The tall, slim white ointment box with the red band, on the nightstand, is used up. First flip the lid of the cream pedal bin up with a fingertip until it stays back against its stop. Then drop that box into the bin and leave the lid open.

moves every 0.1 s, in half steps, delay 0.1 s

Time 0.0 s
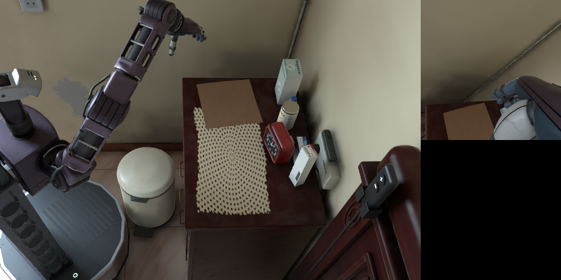C556 R488717478500600500568500574081t513490603i518589604m503590605r489590602l476588586e444708411

R497500500
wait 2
Re503490491
Re504484484
Re505478480
Re505476480
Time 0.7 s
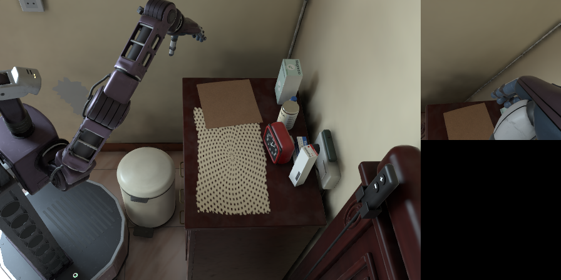C556 R488716478500600500568500574081t513490603i518589604m503590605r489590602l476588586e444706410

R499500501e507472479
Re508468477
Re509466476
Re512464476
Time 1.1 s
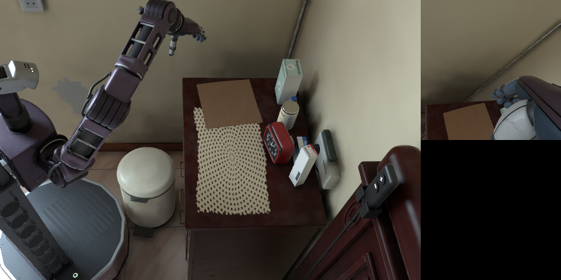C556 R488716478500600500568500574081t513490603i518589604m503590605r489590602l476588586e445701406

Re512464476
Re512464479
Re514464480
Re515464481
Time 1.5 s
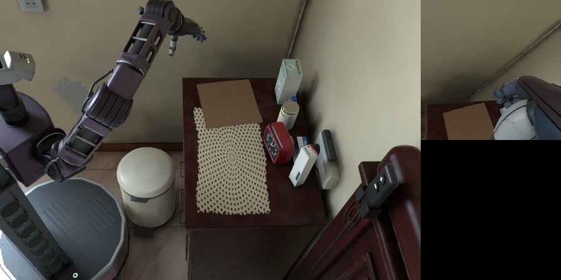C556 R488717478500600500568500574081t513490603i518589604m503590605r489590602l476588586e447694402

Re515464481
Re515466484
Re517468486
Re518468487
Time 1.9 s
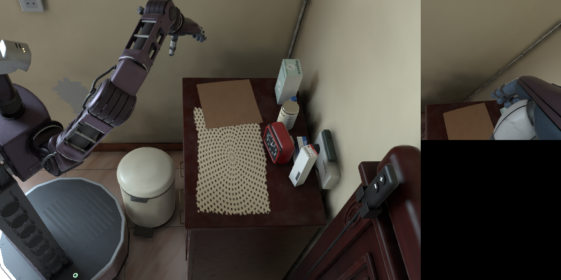C556 R488717478500600500568500574081t513490603i518589604m503590605r489590602l476588586e450687398

Re517466488
Re515466490
Re517468491
Re517468491
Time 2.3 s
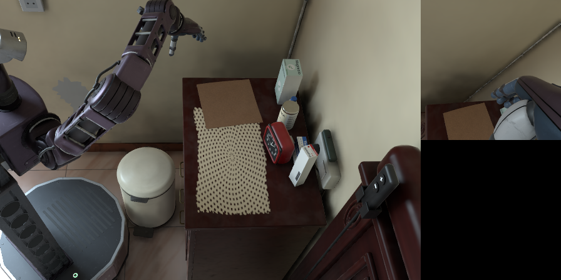C556 R488717478500600500568500574081t513490603i518589604m503590605r489590602l476588586e453680396

Re515466493
Re514466494
Re513474495
Re511482497
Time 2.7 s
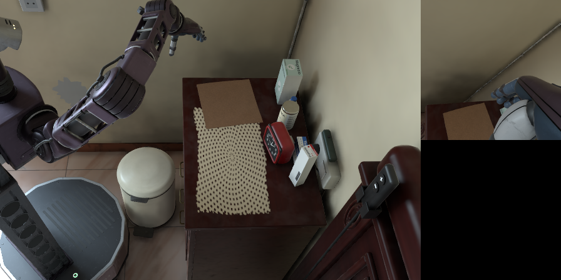C556 R488717478500600500568500574081t513490603i518589604m503590605r489590602l476588586e456674395

hold
R499496501e504490498
Re504492498
hold
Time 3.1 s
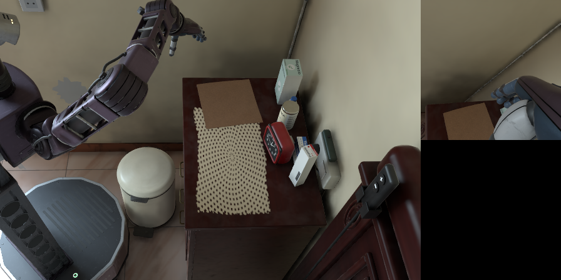C556 R488717478500600500568500574081t513490603i518589604m503590605r489590602l476588586e457671394

hold
hold
hold
R487508510502500507500e513512504
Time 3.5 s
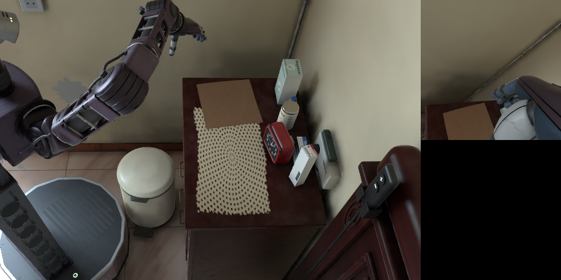C556 R488717478500600500568500574081t513490603i518589604m503590605r489590602l476588586e458670394

R478522520500498517500e529526511
R467540532502496530500e546542519
R460550539504496537500e551552524
R454558539502498541500e554562527
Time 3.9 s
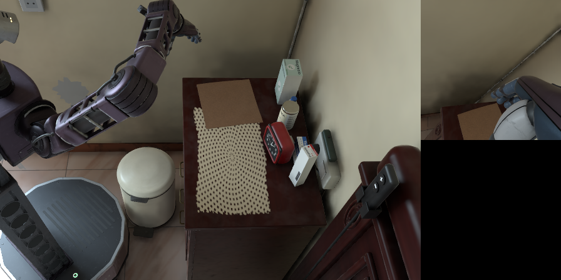C556 R483722482487599501566508575081t513490603i518589604m503590605r489590602l476588586e462674397

R453562538502500541500e553566529
R453570532502500544500e551572524
R451578528502502544500e543568522
R454584519501504542500
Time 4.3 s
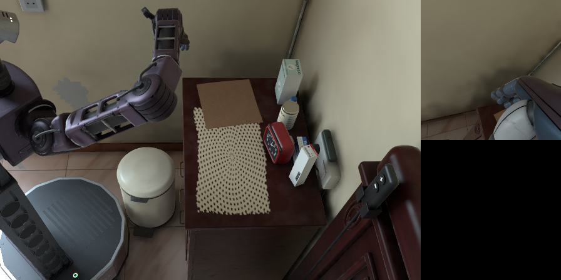C556 R474734489460591502561525575081t513490603i518589604m503590605r489590602l476588586e472686402

R454590514499508541500
R455596507499510541500
R455600501499512541500
R455604492498512540500e523560500
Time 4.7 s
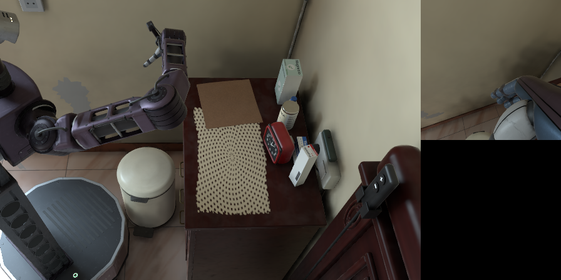C556 R465752492436577505556541572081t513490603i518589604m503590605r489590602l476588586e478698405

R454606487498514540500e520560500
R453608480495516540500
R453612474494518538500
R454612467494520535500
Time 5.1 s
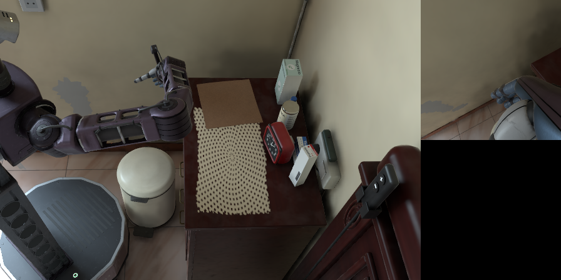C556 R455772489419558511549557566081t513490603i518589604m503590605r489590602l476588586e482710405

R454612461492520534500
R454610456492522534500e507574481
R455608451491524533500
R456608447489526531500
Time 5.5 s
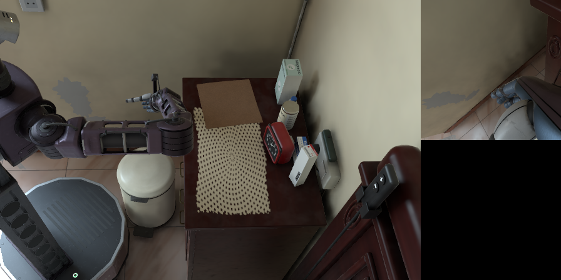C556 R446793482410538520542571557081t513490603i518589604m503590605r489590602l476588586e484725403

R459606441488526530500
R462606436485526527500
R466604434484528526500
R473604430482530524500
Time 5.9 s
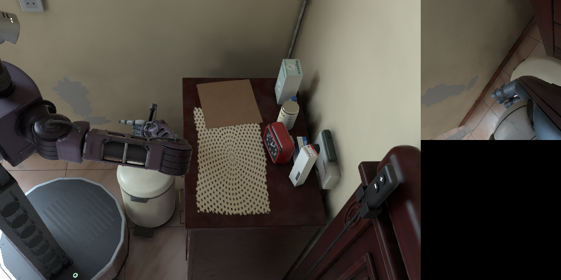C556 R439813471408522533536583543081t513490603i518589604m503590605r489590602l476588586e483740396

R479602427482530524500
R484598424482530522500
R486596422479530522500
R488594420476532519500
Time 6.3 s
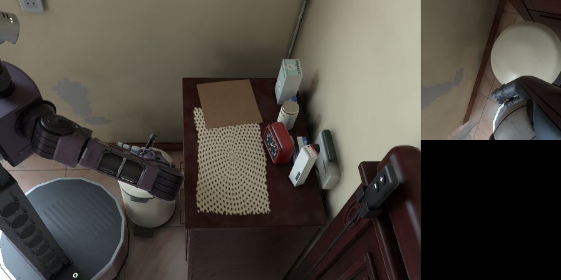C556 R435832458414512549528592527081t513490603i518589604m503590605r489590602l476588586e478756386

R490590418478532517500
R491588417479532516500
R490586415479532516500
R490584415478534515500
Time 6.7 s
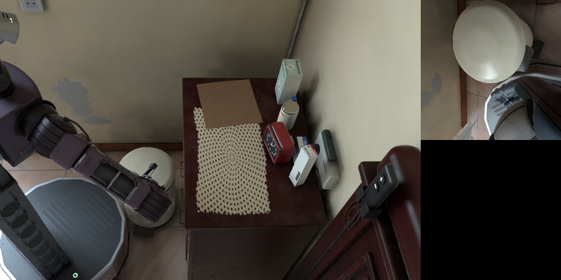C556 R434849443425510565520598508081t513490603i518589604m503590605r489590602l476588586e469766375

R490578418478534515500e454534464
R491564428480528512500
R493548446486522509500
R495526470
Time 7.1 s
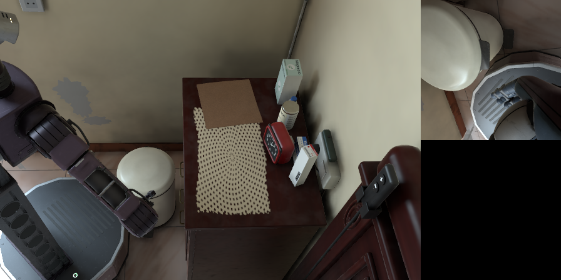C556 R433863428438513577511599492081t513490603i518589604m503590605r489590602l476588586e460773368

hold
R500502500
hold
hold
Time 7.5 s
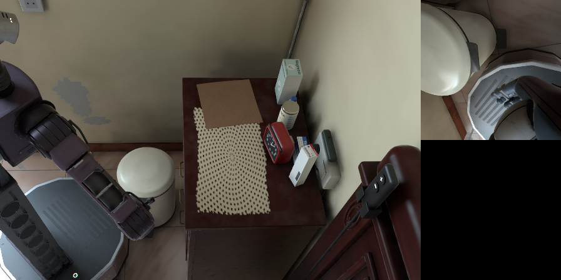C556 R432866426441514579509599490081t513490603i518589604m503590605r489590602l476588586e458775366

Rm500499500
Ri498500500m500487500r500493501l500499501
Ri497500500m500460488r500468497l501483506
Ri496500500m501453471r501447476l505456499
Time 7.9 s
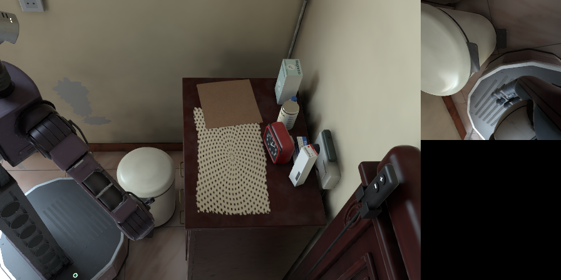C556 R432866426441514579509599490081t513490603i517589604m503582605r489586603l476587586e458775366

Ri497500500m502463460r502454458l506447476
Rm502484468r502475461l504463460
Ri499500500r500496477l501487466
Rr500499493l500501485
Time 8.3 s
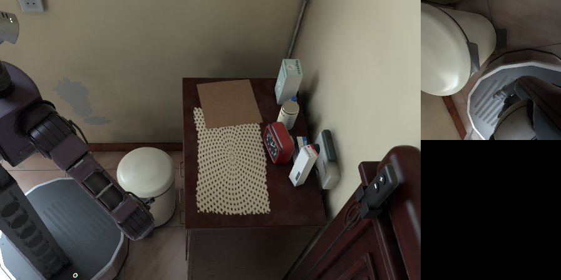C556 R432866426441514579509599489061t513490603i513589604m505537565r491534563l482531560e458775366

Rr500500495l501501495
R504510504499504499500r501500498
R516530510499508499500r500500497
R524560518497514497500l500500499
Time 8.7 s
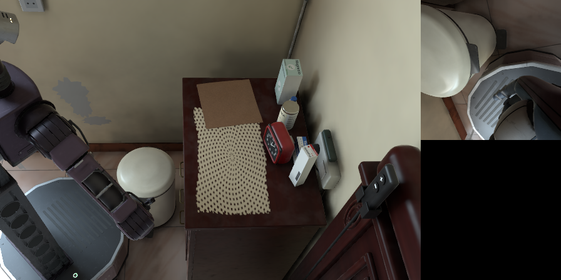C556 R433867426442515580510599489061t513489603i513589604m505537563r492534557l482533551e457775367

R532588525497520494500r500500499
R526598528494522492500
R516592527493520493500
R506578528491520495500
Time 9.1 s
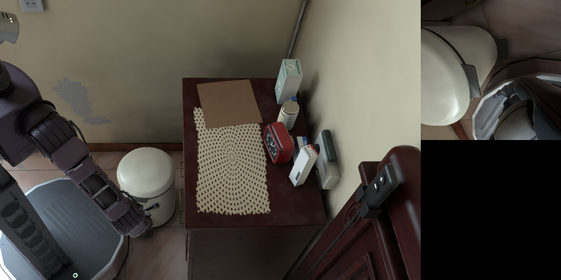C556 R439883431452518586511598486061t513489603i513589604m505537563r492534556l482533550e449787374

R502564532494518494500
R501546537497516494500
R501528542497510494500
R502510541500506497500
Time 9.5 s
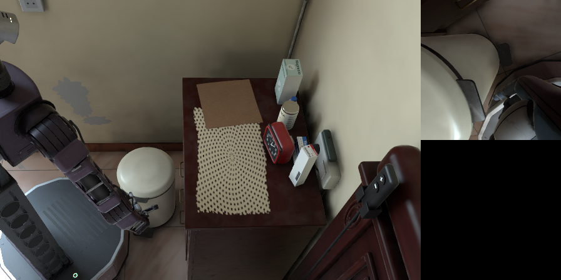C556 R440894437462521590512598482061t513489603i513589604m505537563r492534556l482533550e439798387

R503492531501502499500
R503480514504498501500
R504468504507496501500
R501458501509494503500
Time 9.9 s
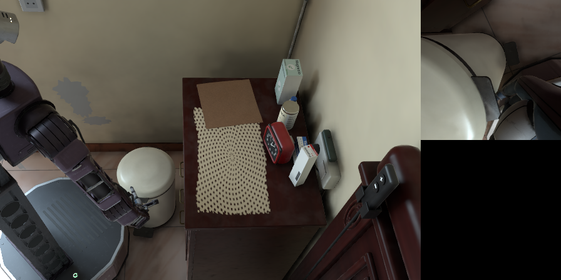C556 R440893442463520591512598484061t513489603i513589604m505537563r492534556l482533550e439798389

R502444504509490503500
R503428508511488503500
R505410515513486501500e561444456
R505394524516486501500
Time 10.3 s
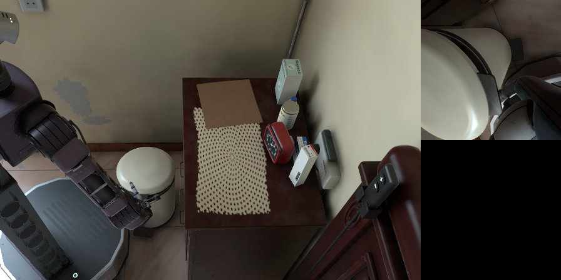C556 R441881443457514589512599490062t513489603i512590603m505537563r492534556l482533550e446792381

R506384534517486500500i501498501
R508382544518488498500
R508384555520486497500
R511392566520484494500i501498501
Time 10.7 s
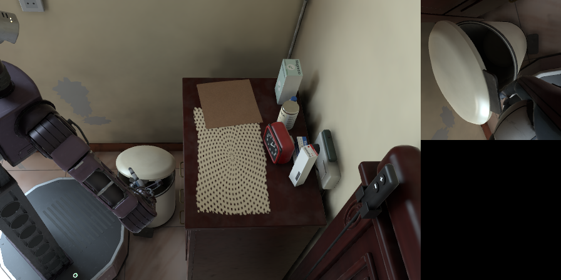C556 R442859449450505586513599501061t513489603i512590604m505537563r492534556l482533550e458780374

R511398578521480492500
R512408589521480490500
R512416597521480487500i501498501
R511430607518484484500
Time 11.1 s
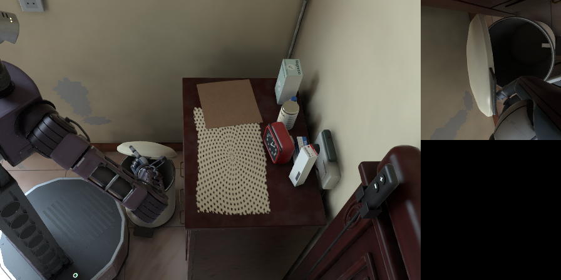C556 R444840464440498580518597516061t513489603i512589604m505537563r492534556l482533550e466771377

R509440614517488480500
R508454610512492479500
R506468600508494477500
R505480585504494479500i501500500
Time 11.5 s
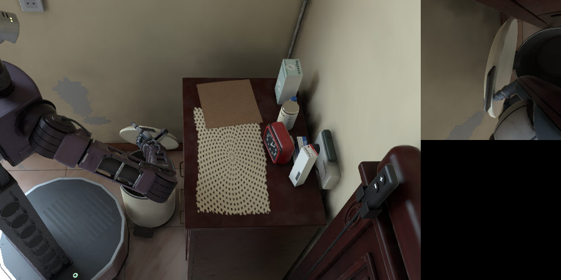C556 R446830484433499575528592527061t513489603i513588604m505537563r492534556l482533550e473768391

R503488575502494480500
R503492561501494484500
R502496549501496487500i500502499
R501500540500498492500i500503499
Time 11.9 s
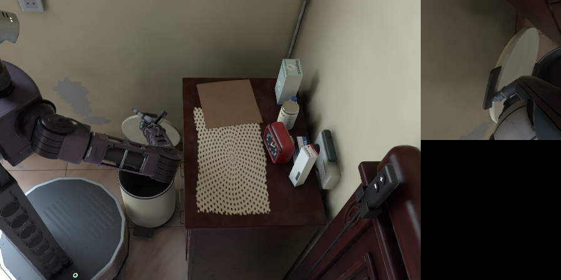C556 R447828498431505572538588530059t513489603i514586605m505537563r492534556l482533550e475765405

R502502535501500493500i499503499
R500496520503500494500
R501488493503498494500i499503499
R498474462503494494500
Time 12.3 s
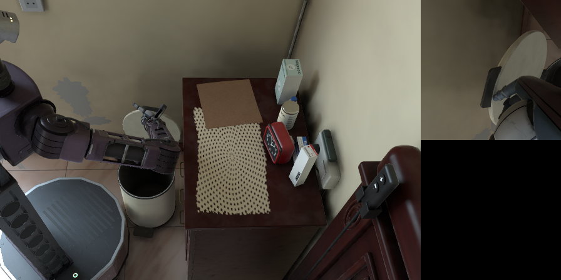C556 R448827503431508572542585531060t513489603i513588604m505537563r492534556l482533550e475765412

R496464438501492493500
R496460432501492493500
R496466444503494494500
R498478462
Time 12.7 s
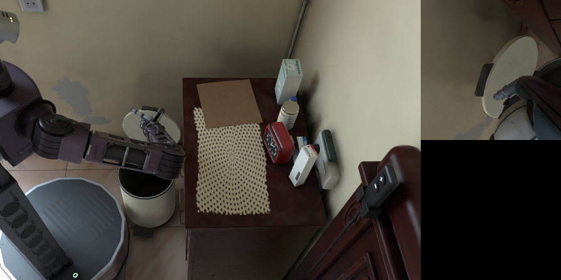C556 R447821492428510569544583534061t513489603i512589604m505537563r492534556l482533550e479758404

R497488483501498499500
R498496496
hold
hold
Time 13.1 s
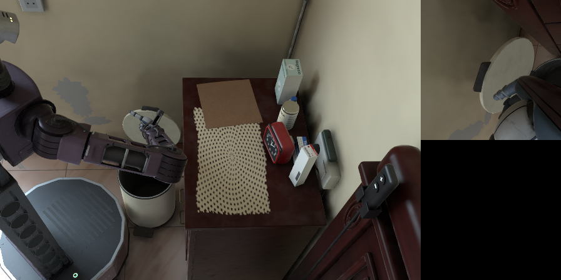C556 R447819489427510568545582535061t513489603i512589604m505537563r492534556l482533550e480755399

Ri501500500
Ri502500500m499500509
Ri505500500m499511528
Ri506501500m499537540
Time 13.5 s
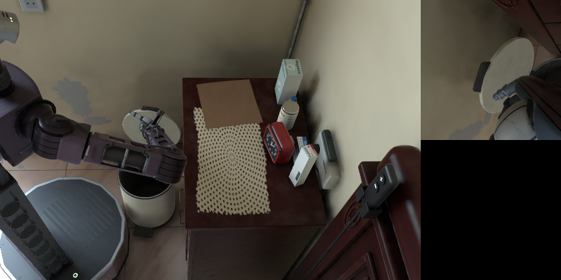C556 R447819489427510568544582535061t513489603i514589604m505536567r492534556l482533550e480755399

Ri505501500m501549532
Rm501541515
Rm501523502
Rm500509500
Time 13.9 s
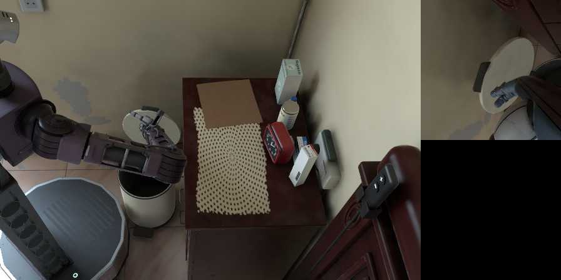C556 R447819489427510568544582535081t513489603i520590604m505584605r492534556l482533550e480755399

Rm500504500
R500486497503496497500t500503501i500495502m500498500
R501464493504492493500t500512503i500490503m500492500r500500498l500500499
R507436484505484486500t500504501i500494501m500498500r500500499l501500500
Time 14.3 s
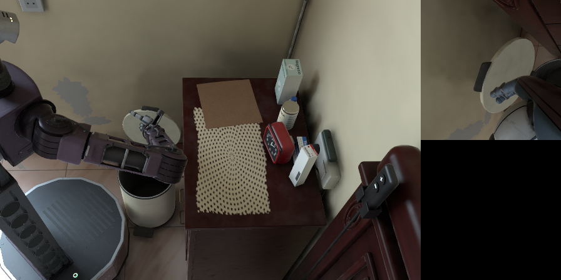C556 R447818488426511567545582536081t513491604i520588605m505588605r492534556l482533550e480755399

R512408479507478481500t500517503i500491502m500492501r500500498l500500499
R523392473508474477500t500497499i500503499m500501500r500500501l500500501
R536386468508472474500
R549392466505474474500t500493498i500504498m500502499
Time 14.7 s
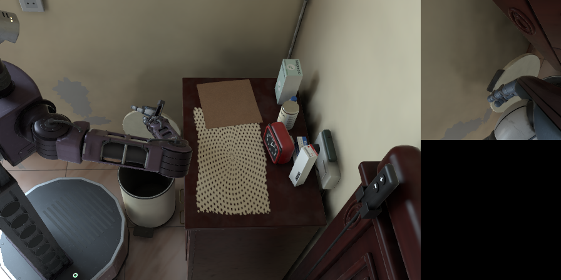C556 R451801484420518557549574546069t513500606i520581606m505582606r492534555l482533550e483740395

R557396466504476473500i500501499
R566402466499480472500t500503500i500499500m500498500e487442441
R574410463497482469500t500501500m500499500e483464434
R583420460494488466500e482488438
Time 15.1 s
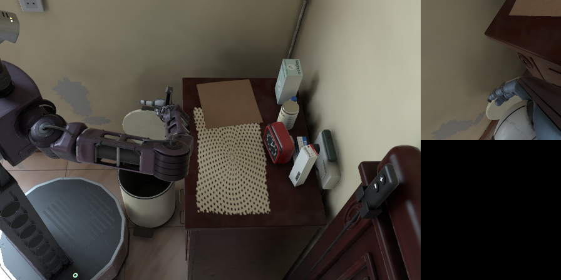C556 R462782476417532545554563555074t513497605i520583605m505583605r492534556l482533550e482725385

R591428457492492465500e482496444
R594434454489494465500i500499500m500499500
R597438454488496463500
R595442453488498463500t500504500m500498500
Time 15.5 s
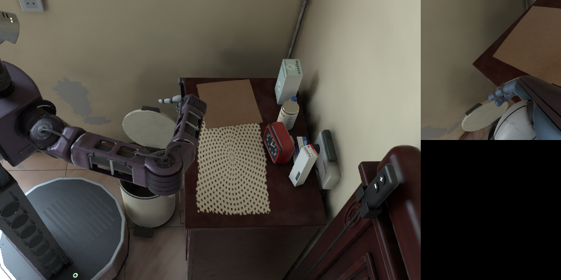C556 R480769468424553538565553555073t513496604i520582605m505582605r492534556l482533550e479722374

R597444451485502464500t500509501i500497501m500496500r500500498l500500498
R594446449485502464500t500503500i500499500m500498500r500500499l500500499
R594446449485504464500t500498500m501500500r500501500l501500500
R594446446485504464500t500496499i500500499m500501500r500500501l500500501
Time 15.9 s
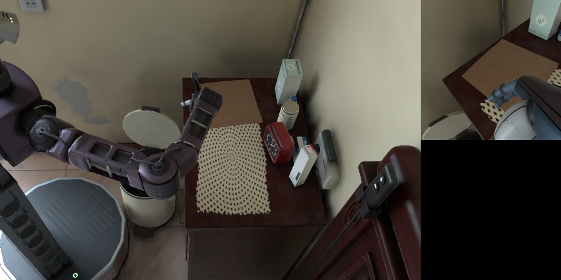C556 R498759458439572533576541550065t513502605i519580606m505579605r492534555l482533549e477720370

R592450444484506462500e496482496
R594450440484506462500t500502500m500498500e494480494
R591452440482506464500t500501500i500499500m500499500
R589454439482508464500m500499500
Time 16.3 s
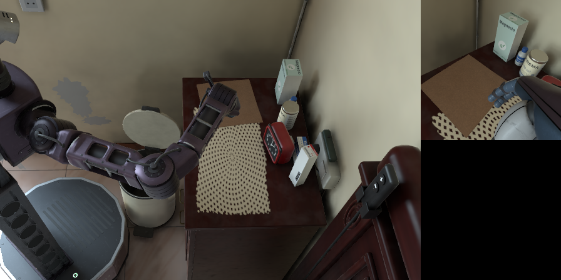C556 R517750446460587527586526544068t513499604i520580605m505580605r492534556l482533550e476717369

R589456439481508462500
R589458436481510462500t500501500i500498500m500499500
R588460435481510462500
R588464432481510462500t500504500i500498500m500498500
